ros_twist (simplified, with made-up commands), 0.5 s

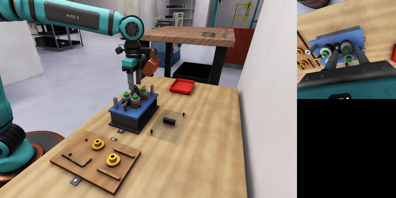R 692 255 134, 0 0 -100, 10 100 0, 52. Camera 952 -309 412, -29 82 -49, 94 33 0

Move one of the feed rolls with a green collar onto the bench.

twist: {linear: {x: 0.000, y: 0.000, z: -0.020}, angular: {x: 0.00, y: 0.00, z: 0.00}}
gripper: {position: 0.052}
